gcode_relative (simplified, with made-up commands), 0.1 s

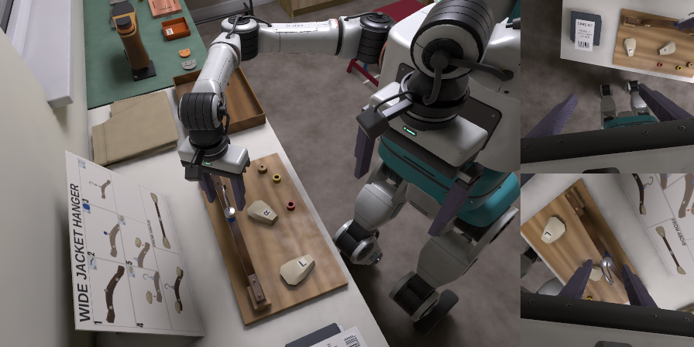R 521 -215 168, 0 0 -100, 52 -86 0, 61. L 373 85 359, 0 0 -100, 0 -100 0, 128. Base. Camera 698 237 820, -33 -54 -77, -79 61 -9

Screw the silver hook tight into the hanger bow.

T1 G91 G1 X0.0 Y0.0 Z0.0 A0.0 B0.0 C-0.7 S61.4
